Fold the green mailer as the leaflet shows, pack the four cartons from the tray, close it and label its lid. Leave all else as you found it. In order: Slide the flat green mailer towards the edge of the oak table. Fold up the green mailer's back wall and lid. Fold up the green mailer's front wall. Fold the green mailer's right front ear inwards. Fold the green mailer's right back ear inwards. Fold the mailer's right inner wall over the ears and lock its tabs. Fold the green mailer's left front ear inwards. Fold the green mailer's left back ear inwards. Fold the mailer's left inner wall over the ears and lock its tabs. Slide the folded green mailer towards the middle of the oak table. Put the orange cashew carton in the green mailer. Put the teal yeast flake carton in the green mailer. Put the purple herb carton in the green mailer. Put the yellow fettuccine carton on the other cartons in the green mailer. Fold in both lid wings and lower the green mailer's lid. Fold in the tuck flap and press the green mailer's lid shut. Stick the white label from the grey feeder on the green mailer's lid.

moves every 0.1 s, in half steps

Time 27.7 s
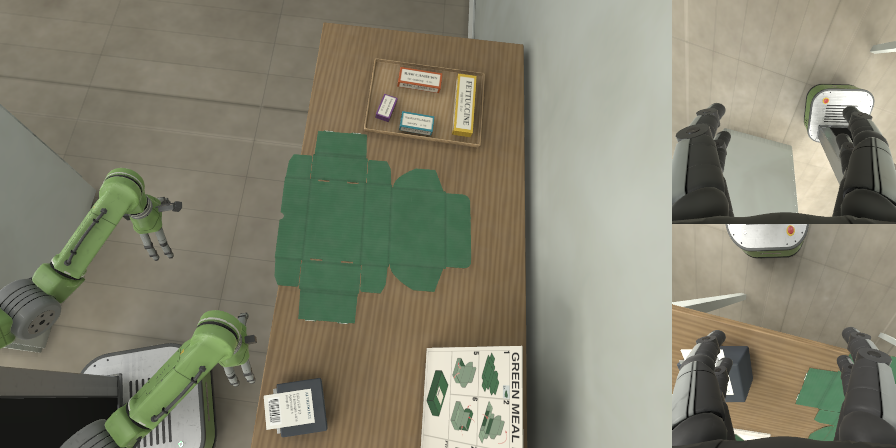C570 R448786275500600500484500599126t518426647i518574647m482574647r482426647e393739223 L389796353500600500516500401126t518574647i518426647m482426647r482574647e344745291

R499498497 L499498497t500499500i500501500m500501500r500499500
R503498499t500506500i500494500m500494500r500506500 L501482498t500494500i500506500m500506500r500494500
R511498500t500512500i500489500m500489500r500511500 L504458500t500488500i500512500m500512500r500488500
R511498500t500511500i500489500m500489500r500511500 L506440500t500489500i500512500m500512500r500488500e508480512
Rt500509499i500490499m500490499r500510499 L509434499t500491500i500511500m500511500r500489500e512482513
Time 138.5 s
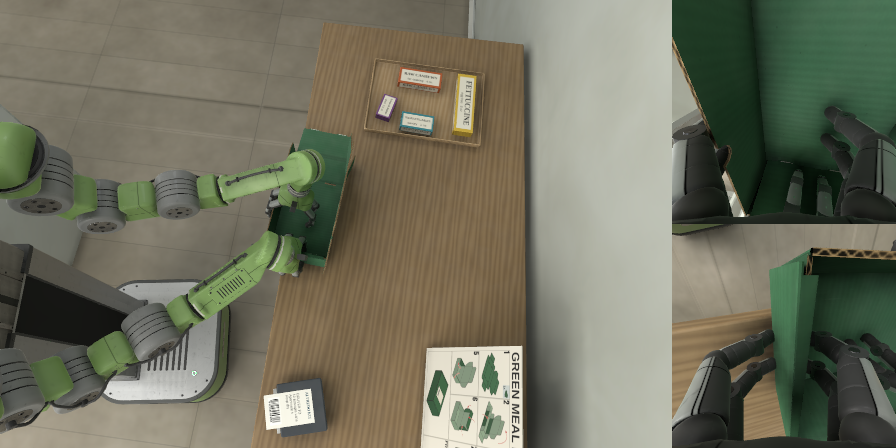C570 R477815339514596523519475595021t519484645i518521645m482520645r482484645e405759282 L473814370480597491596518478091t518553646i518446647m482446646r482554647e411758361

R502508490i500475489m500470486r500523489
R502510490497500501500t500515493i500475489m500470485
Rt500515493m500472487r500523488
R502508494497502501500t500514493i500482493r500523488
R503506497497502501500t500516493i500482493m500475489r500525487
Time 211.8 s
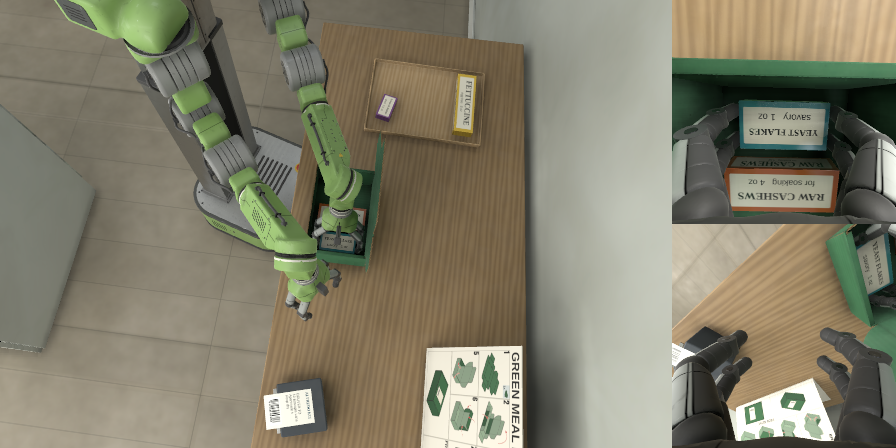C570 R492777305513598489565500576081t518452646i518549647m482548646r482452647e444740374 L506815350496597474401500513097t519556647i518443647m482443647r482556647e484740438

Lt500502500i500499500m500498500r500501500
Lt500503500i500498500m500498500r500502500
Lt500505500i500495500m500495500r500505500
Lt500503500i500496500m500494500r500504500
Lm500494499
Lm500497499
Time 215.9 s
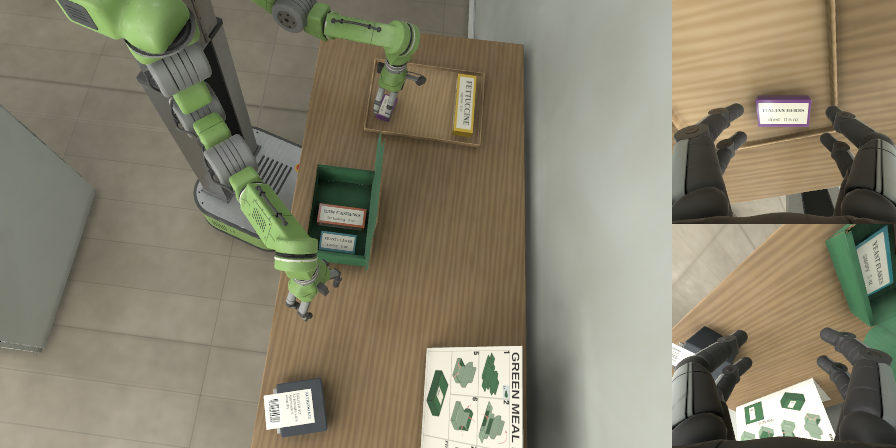C570 R493777305513598489565500576081t518452646i518549647m482548646r482452647e444740374 L546804460499600499462499408092t519554647i518447647m482446647r482554647e477750494

hold
hold
hold
hold
hold
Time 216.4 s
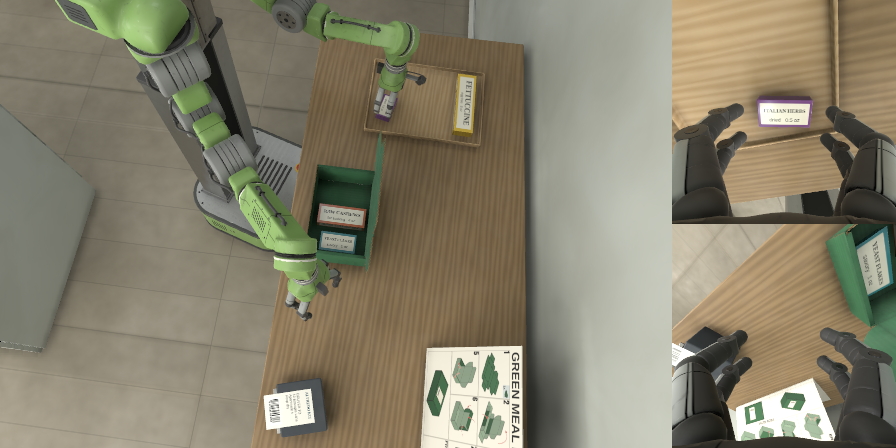C570 R492777305513598489565500576081t518452646i518549647m482548646r482452647e444740374 L546804460500600500462500408092t519554647i518447647m482446647r482554647e477750494

L497502501
hold
hold
hold
hold
L497520501500498500500
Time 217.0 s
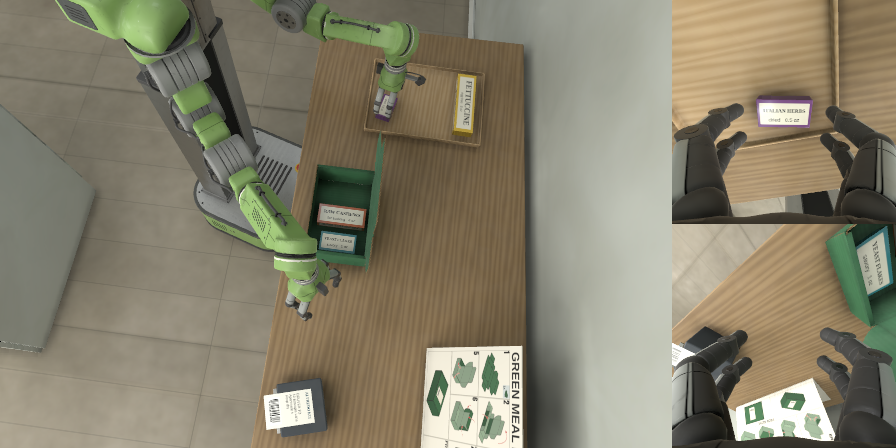C570 R492777305513598489565500576081t518452646i518549647m482548646r482452647e444740374 L545804460500600500462500408092t519554647i518447647m482446647r482554647e476750494

L497542501
L497554503500498500500
L499550502
L499532502
L499512502
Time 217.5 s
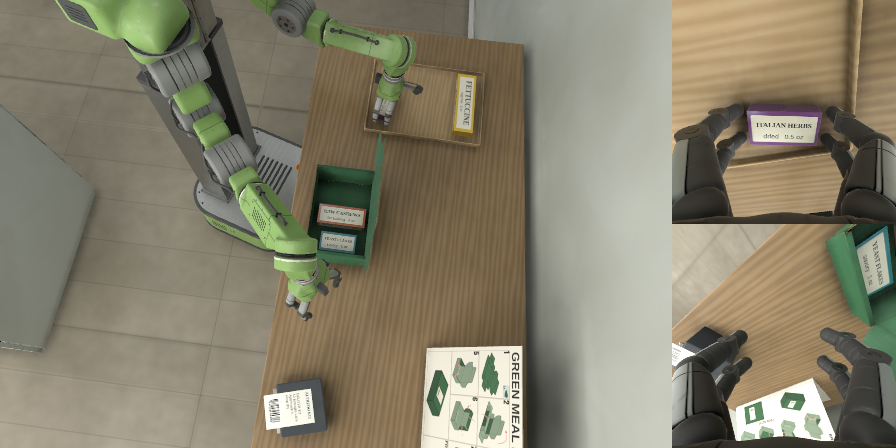C570 R492777305513598489565500576081t518452646i518549647m482548646r482452647e444740374 L545815460500600500463500407092t519554647i518447647m482446647r482554647e476755494

hold
hold
hold
hold
Lt500492500i500504500m500505500r500496500
hold
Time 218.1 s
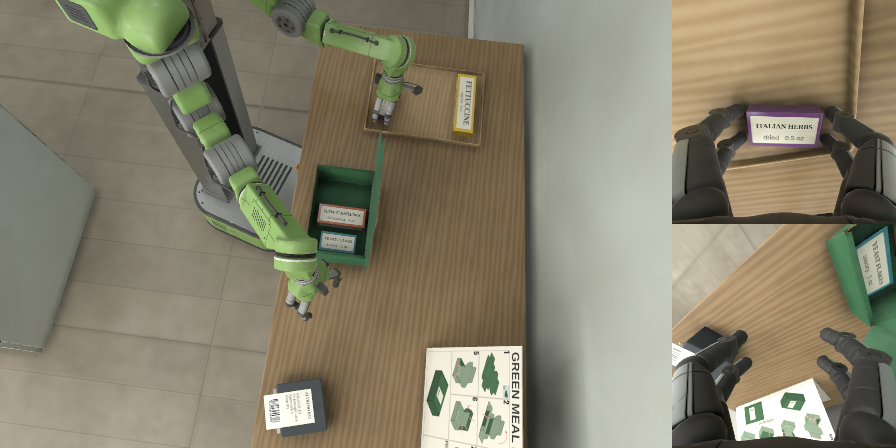C570 R492777305513598489565500576081t518452646i518549647m482548646r482452647e444740374 L545815460500600500463500407086t519550647i518448647m482448646r482552647e476755494

Lt500494500m500505500r500496500
Lt500499500i500504500m500505500r500496500
Li500504500m500505500r500496500
Li500504500m500505500r500496500
Lt500498500i500504500m500505500r500496500
Lt500497500i500504500m500500501r500501500
Lt500499500i500502500m500503500r500497500
Lt500495500i500508500m500510500r500491500
Lt500491500i500515499m500517499r500484499
Lt500489499i500516498m500517498r500483498
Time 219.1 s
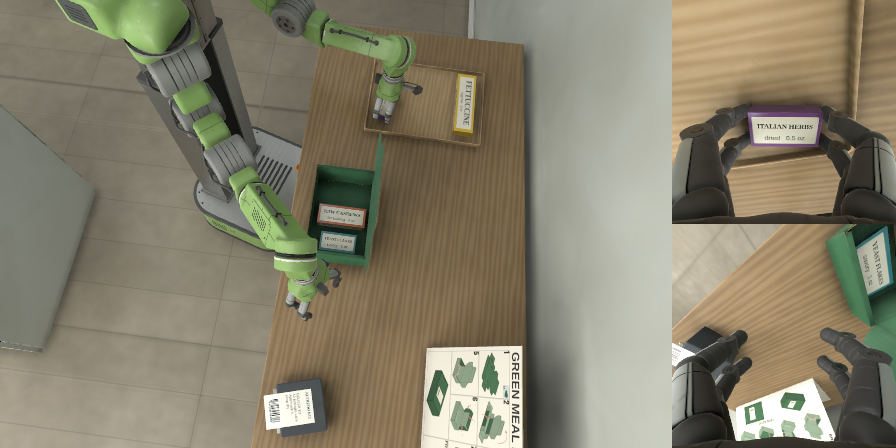C570 R492777305513598489565500576081t518452646i518549647m482548646r482452647e444740374 L545815460500600500463500407073t519546647i518456647m482457647r482546647e476755494

hold
Lr500484499
Li500513499
hold
L497476501e503498499
L494434498500502500500e505492498
Re501498498 L483412483501518498500e502496494
L463422462501540496500
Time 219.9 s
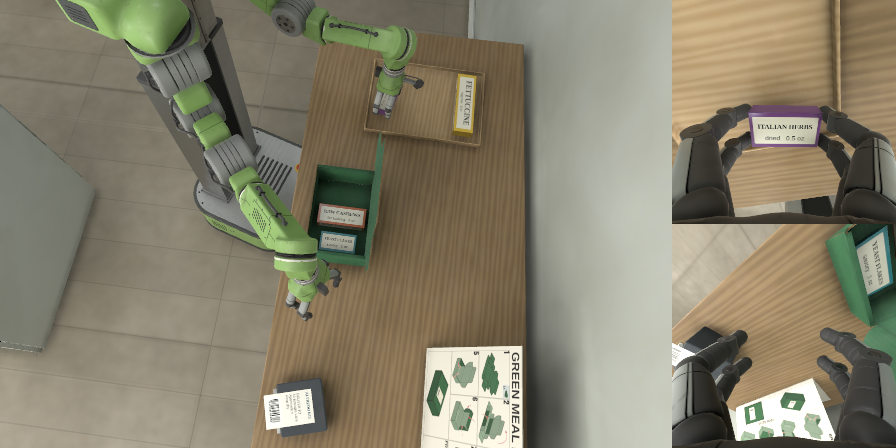C570 R492777305513598489565500576081t518452646i518549647m482548646r482452647e444740374 L544805458501600500459500409072t519545646i518457647m482457647r482546647e476754494

L446446442505560493500
L435462431506572491500
L430476427507576492500
L431480425505578493500
L431480425505578493500
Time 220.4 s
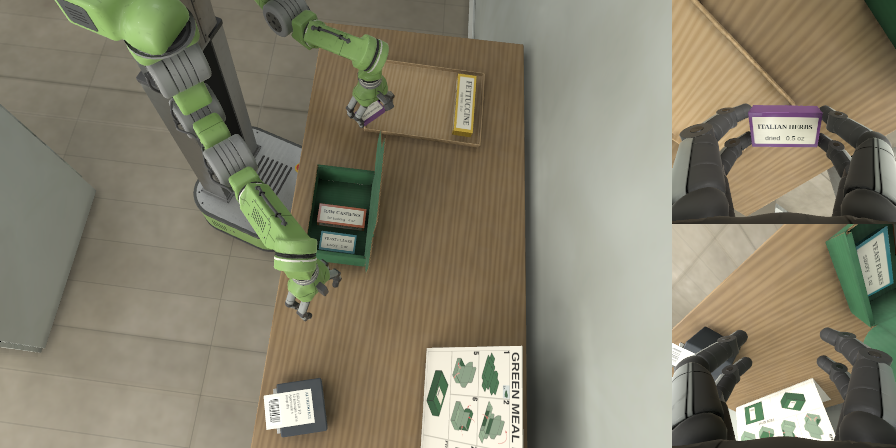C570 R492777305513598489565500576081t518452646i518549647m482548646r482452647e444740374 L529795441509600502415509448072t519545646i518457647m482457647r482546647e471753493

L432480428505576493500
L435482425505574493500
L441484416504568495500
L452488408502552501500
L471494400502532507500
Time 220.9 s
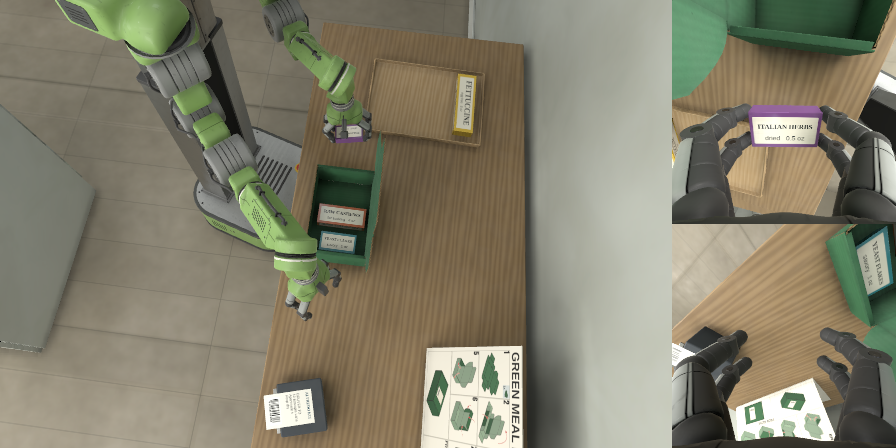C570 R492777305513598488565500576081t518452646i518549647m482548646r482452647e444740374 L513791420515599499401515506072t519545646i518457647m482457647r482546647e470753486

L485500395501516513500
L492502394500506515500
L499502394498500516500
L499502394498498516500
L500500418499498513500
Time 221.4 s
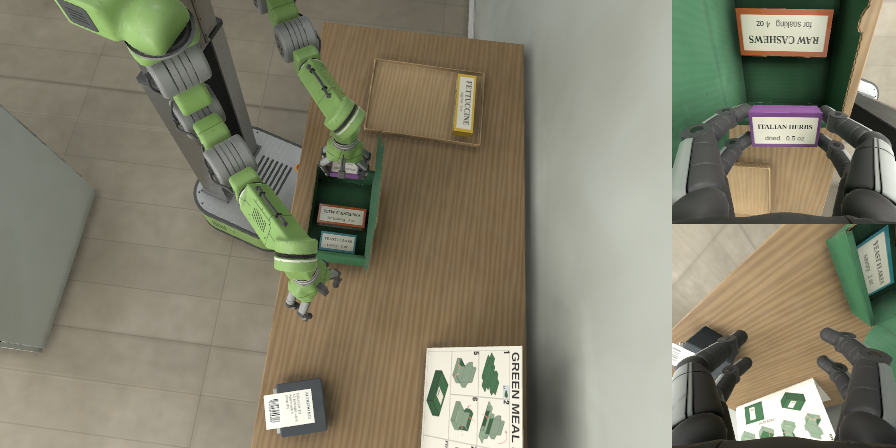C570 R492778305513598488565500576081t518452646i518549647m482548646r482452647e444740374 L511792392502600501401502514072t519545646i518457647m482457647r482546647e479745462

L499498459
L501498492
hold
hold
hold
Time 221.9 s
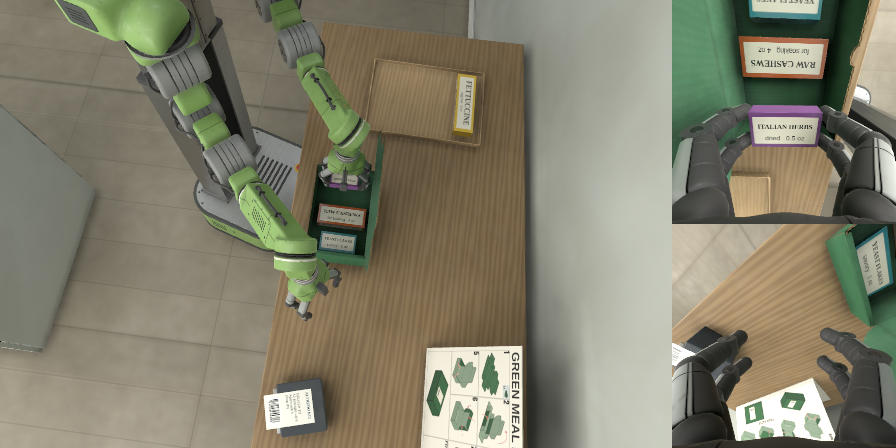C570 R492777305513598488565500576081t518452646i518549647m482548646r482452647e444740374 L511792387500600501401500514072t519545646i518457647m482457647r482546647e481743457

L502536501498500499500
L502570501
L499590504498500499500
L499584504
L498566506
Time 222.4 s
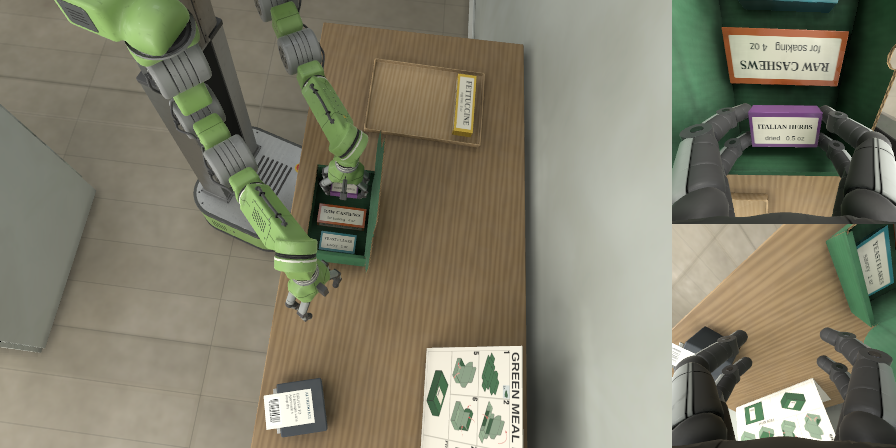C570 R492778305513598489565500576081t518452646i518549647m482548646r482452647e444740374 L511808387500600500401500514072t519545646i518457647m482457647r482546647e481750458

L499542504
L499528502
L499526502
L499516504
hold
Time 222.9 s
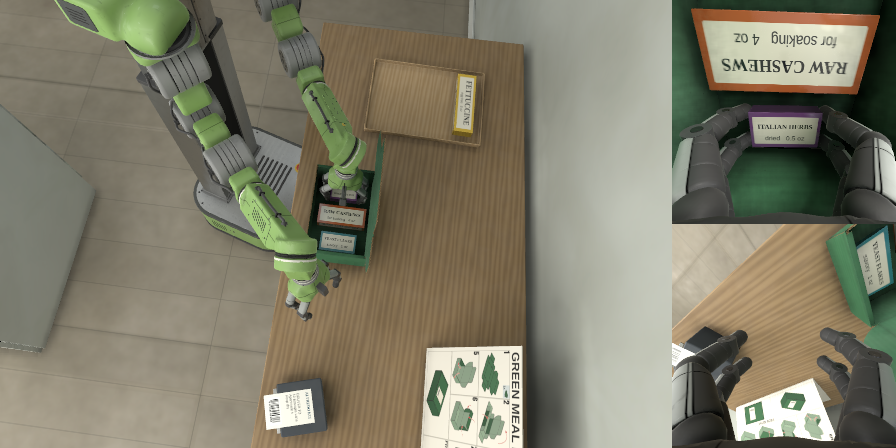C570 R492778305513598489565500576081t518452646i518549647m482548646r482452647e444740374 L511816387500600499401500513072t519545646i518457647m482457646r482546646e481754458

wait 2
Lt500496500i500507500m500507500r500492500
Lt499500500i500501500m500500501r500500501
Lt500501500i500499500m500499500r500501500
Lt500501500i500499500m500499500r500501500
Lt500502500i500498500m500499500r500502500
L499500502t500502500i500498500m500498500r500502500
Lt500505500i500494500m500493500r500505500
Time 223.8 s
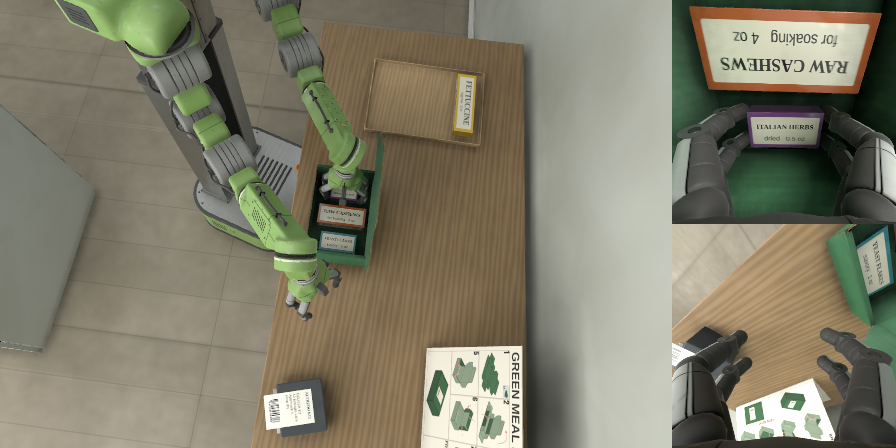C570 R492777305513598489565500576081t518452646i518549647m482548646r482452647e444740374 L511816387500600499401500513080t518549646i518453647m482454647r482549647e481754459

Lt500504500r500504500
Lt500502500i500496500m500496500r500502500
Li500499500
L499486502
L499466502
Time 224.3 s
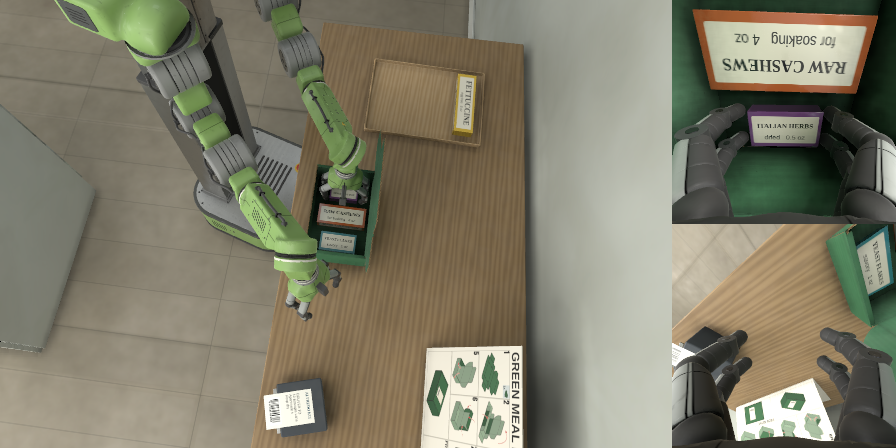C570 R492777305513598489565500576081t518452646i518549647m482548646r482452647e444740374 L511815387500600499401500514087t518552646i518449647m482448647r482552647e481754459

L499450502
L499444502
L499454502
L499476502
hold
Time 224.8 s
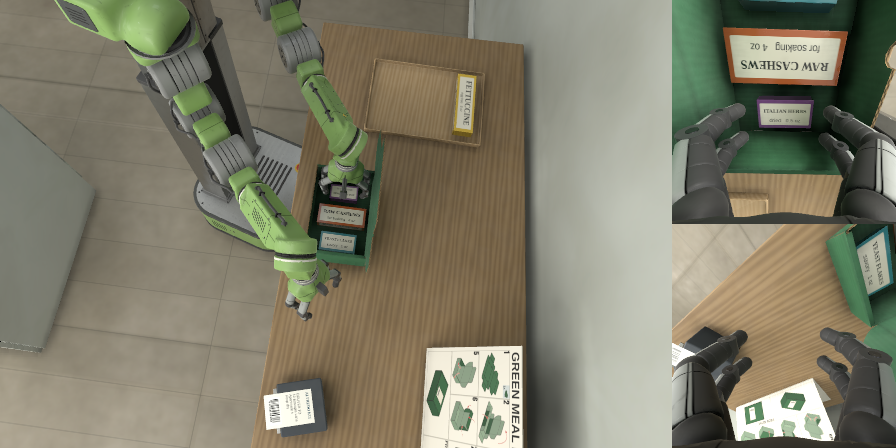C570 R492777305513598489565500576081t518452646i518549647m482548646r482452647e444740374 L511805387500600499401500514087t518552646i518449647m482448647r482552647e481749458

hold
L498460516t500497500i500502500m500502500r500498500
L499426536500500496500t500494500i500505500m500508500r500492500
L499430568497500490500t500495500m500509500r500490500
L498466598499500487500i500505500m500504500r500496500
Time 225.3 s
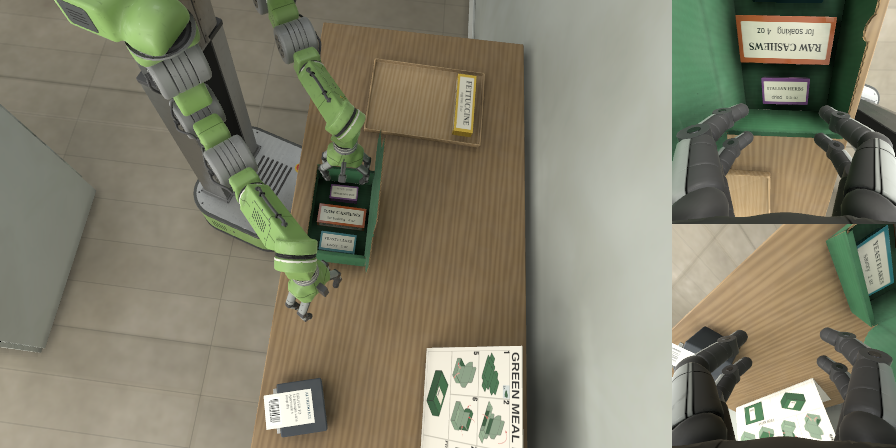C570 R492778305513598489565500576081t518452646i518549647m482548646r482452647e444740374 L511794396505600498401505513078t518547646i518453647m482456647r482545647e479746464

L499486616500500485500t500499500i500505500m500504500r500496500
L503492617500500485500t500499500i500505500
L515498614501500487500t500498500
L532500609500500489500t500496500
L554504597501500492500i500506499m500506499r500494499
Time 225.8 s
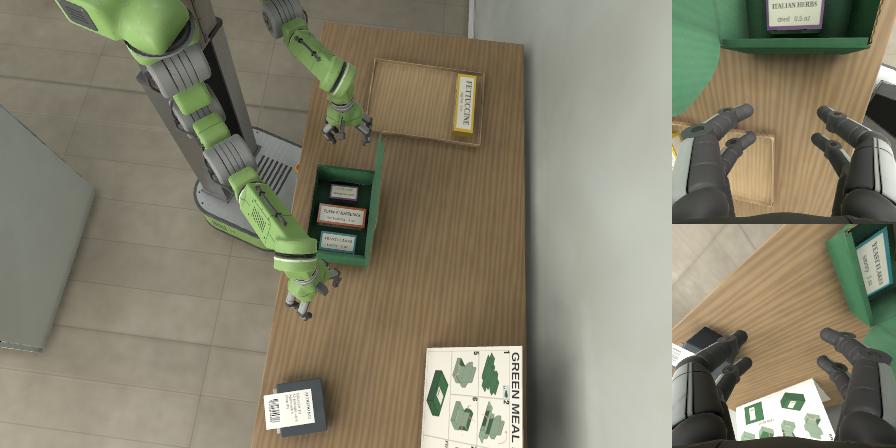C570 R492777305513598489565500576081t518452646i518549647m482548646r482452647e444740374 L515793421515599496402516513071t518544646i518458647m482458647r482542647e469752489

L573508587t500498500i500501500m500500499r500499500
L584508581i500499500m500499500r500501500
L588508578
L590508572
L593508565502502501500
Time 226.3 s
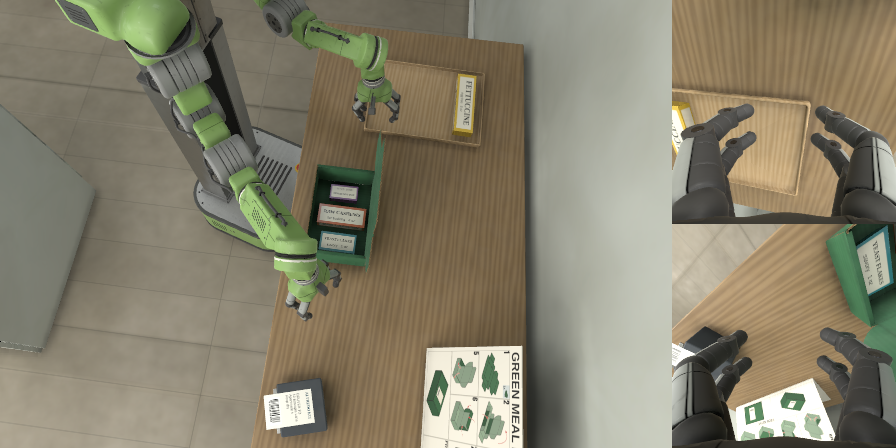C570 R492777305513598489565500576081t518452646i518549647m482548646r482452647e444740374 L538795442516599497402517514068t518542646i518458647m482458647r482542647e470754494

L601504550503502503500
L607504540502502505500
L612502533502500505500
L613504530502500505500
L613502530500502504500
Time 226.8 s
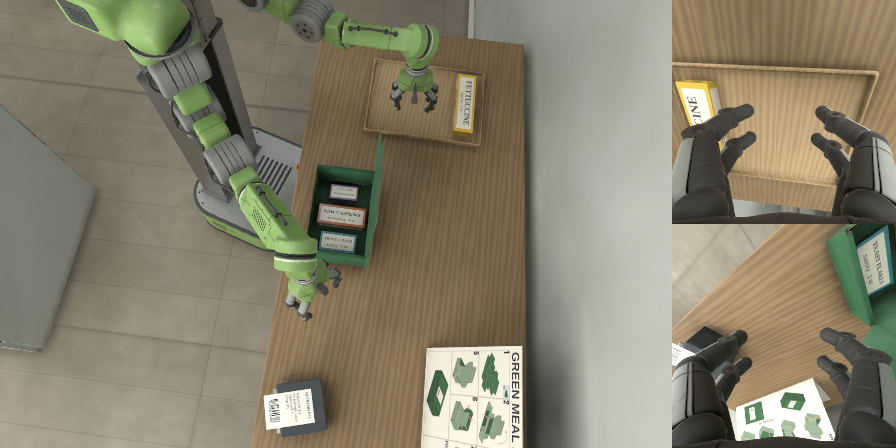C570 R492777305513598489565500576081t518452646i518549647m482548646r482452647e444740374 L565797452510600498402510515068t518542646i518458647m482458647r482542647e489752487

L611502529500502506500
L611500529500502506500
L612500527502500505500
L612502527502500505500
L610506526500502504500
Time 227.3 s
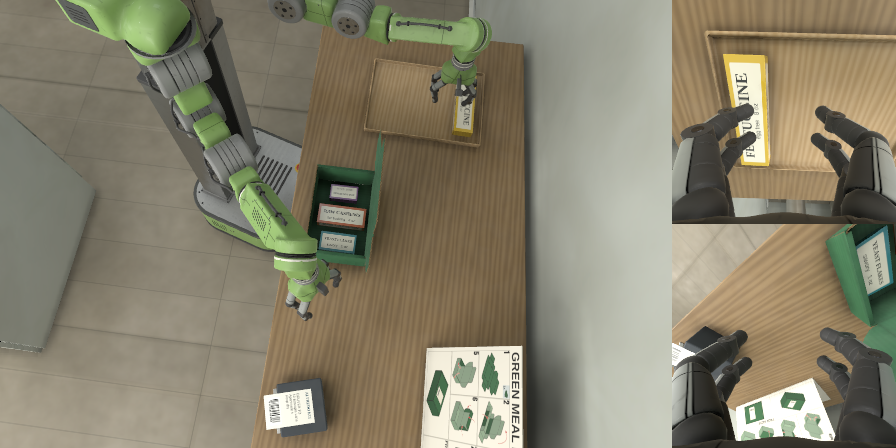C570 R492777305513598488565500576081t518452646i518549647m482548646r482452647e444740374 L593798458502600499401502516068t518542646i518458647m482458647r482542647e516743483

L598520524500502504500
L580534521
L547526512500500500500
hold
L500498500
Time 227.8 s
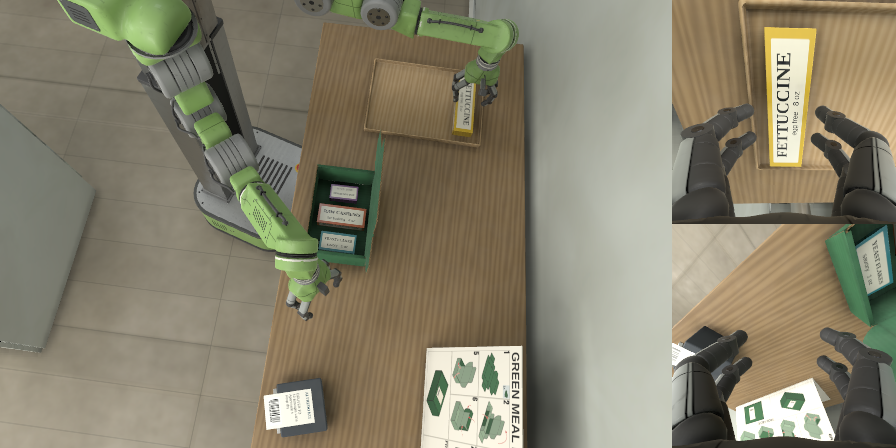C570 R493777305513598488565500576081t518452646i518549647m482548646r482452647e444740374 L607803462499600499401499517068t518542646i518458647m482458647r482542647e533733482

hold
L497502501e501488498
L500520504
L503540508501498498500
L501554509
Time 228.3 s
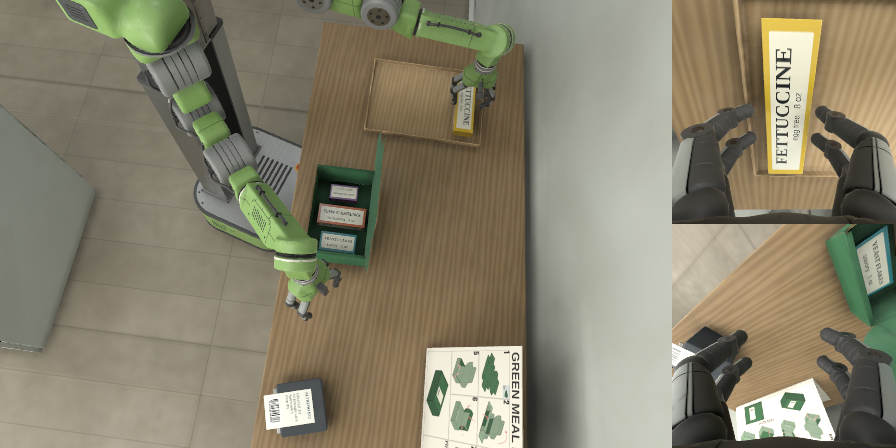C570 R492777305513598489565500576081t518452646i518549647m482548646r482452647e444739374 L607808462500600500401500516068t518542646i518458647m482458647r482542647e533733482

L500548504
L497532503
hold
hold
hold
hold
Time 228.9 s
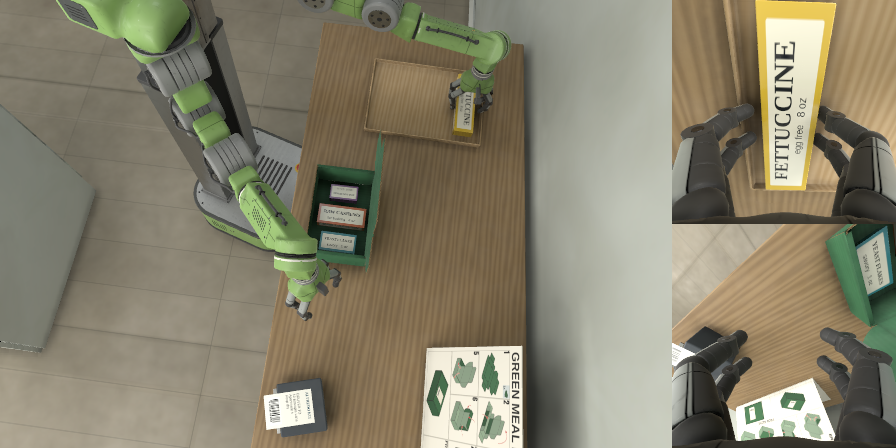C570 R492777305513598489565500576081t518452646i518549647m482548646r482452647e444739374 L608814463501600500401501516068t518542646i518458647m482458647r482542647e534735482

hold
hold
L495496502
hold
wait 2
Lt500495500i500505500m500505500r500495500
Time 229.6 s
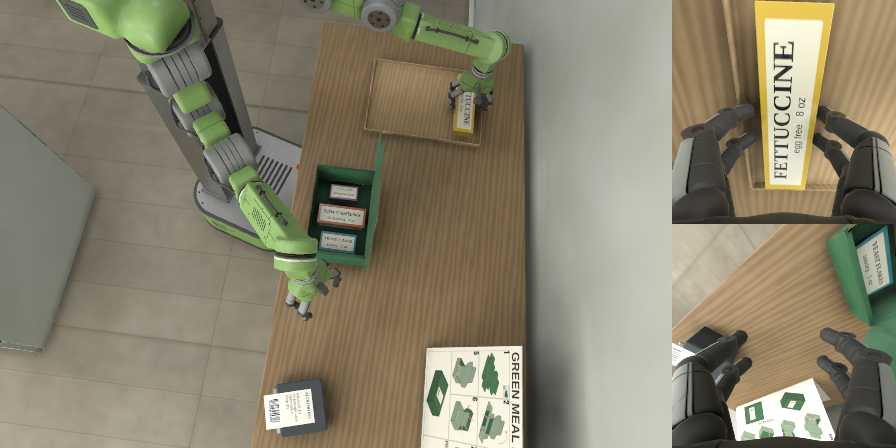C570 R492777305513598489565500576081t518452646i518549647m482548646r482452647e444739374 L608814463501600500401501516068t518542646i518458647m482459647r482542647e534736482

hold
Lt500495500i500505500m500505500r500495500
Lt500501500i500505500m500505500r500495500
Li500505500m500505500r500495500
Li500505500m500505500r500499500
Li500501500m500500499
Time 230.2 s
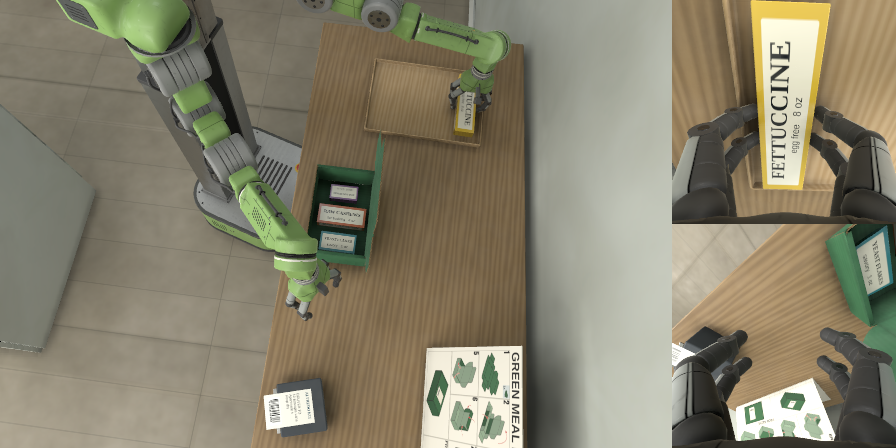C570 R492777305513598489565500576081t518452646i518549647m482548646r482452647e444739374 L608814463501600500401501516058t518540646i518466647m482466647r482538647e534736482

Lt500495500i500505499m500506499r500494499
Lt500491499i500511498m500512498r500487498
Lt500488499i500516497m500516497r500482497
Li500515497
hold
Lm500515497
hold
Lt500492498
hold
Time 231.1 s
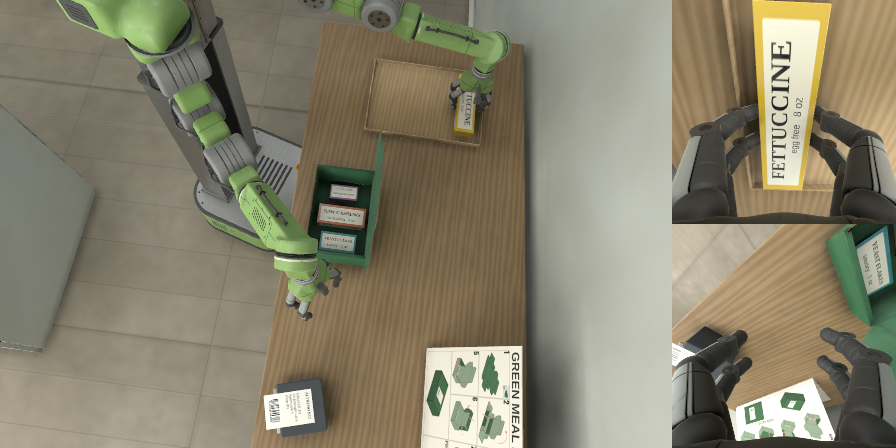C570 R492777305513598489565500576081t518452646i518549647m482548646r482452647e444739374 L608814463500600500401500516052t518536646i518468646m482467646r482536647e534736482

L496474500
L492432499
L472410493499500497500e465502501
L437422486500500496500
L407450480500500494500
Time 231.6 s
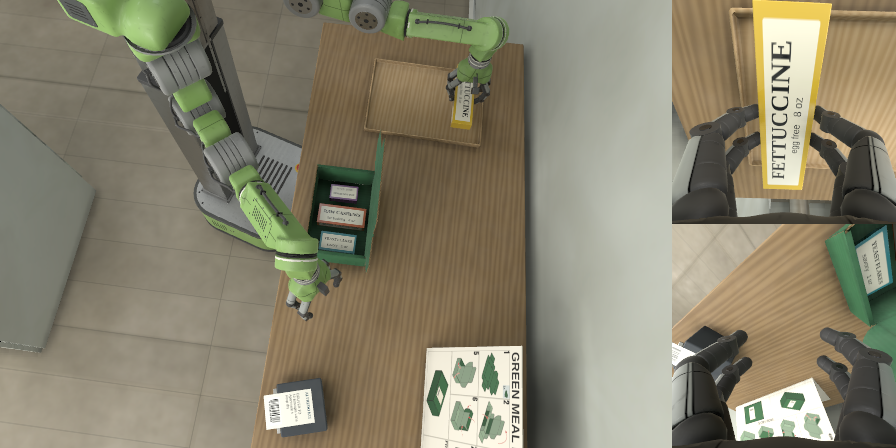C570 R493777305513598489565500576081t518452646i518549647m482548646r482452647e444738374 L602801461503600500401503516052t518536646i518468646m482467646r482536647e526737483

L391470476500500494500
L387482475498500493500
L388488473498500495500
L388490473498498495500
L390488474500498496500
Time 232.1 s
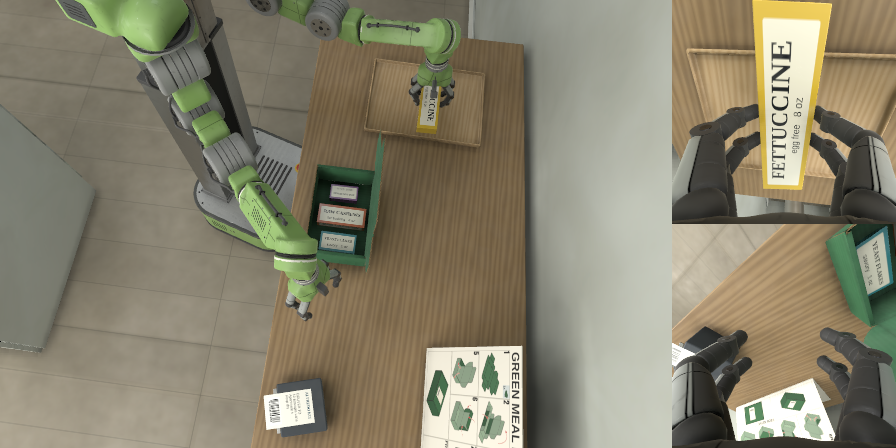C570 R492777305513598489565500576081t518452646i518549647m482548646r482452647e444738374 L572795454511599499402511515052t518536646i518468646m482467646r482536647e499747485

L387488475500500496500
Re503498499 L387488475498500493500e415526520
Re501496498 L388488473498500493500e420532522
L390490469498498495500
L394488463499498497500
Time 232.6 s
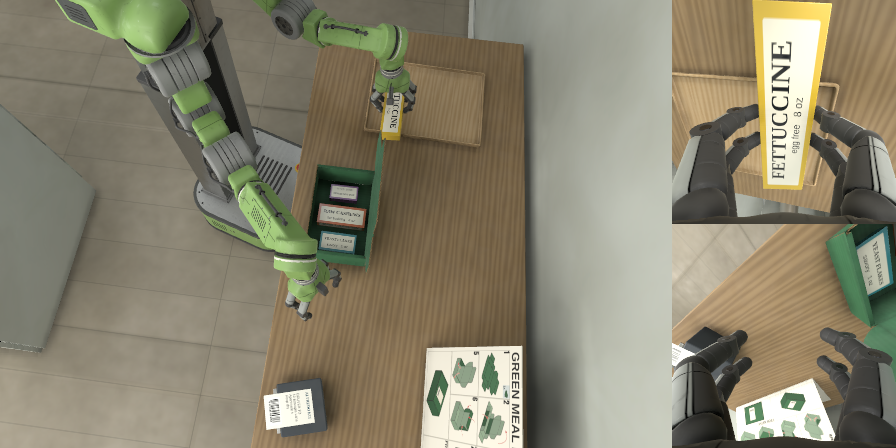C570 R492777305513599489565500576081t518452646i518549647m482548646r482452647e444738374 L545793446517598498403518514052t518536646i518468646m482468646r482536647e476753491

L398490453
L402488442500500500500
L408490434
L412490429
L413490427
